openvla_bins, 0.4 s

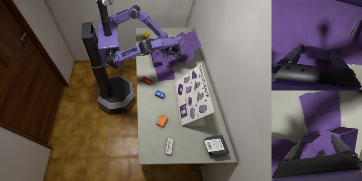R 333 -294 1467, -11 54 83, -99 1 -14, 94. L 295 -401 1642, 18 51 84, -12 -84 53, 94. Base. Camera 1193, -1 -53 -85

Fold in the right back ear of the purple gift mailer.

100 133 129 127 117 130 255 127 128 128 128 130 130 255 128 128 128
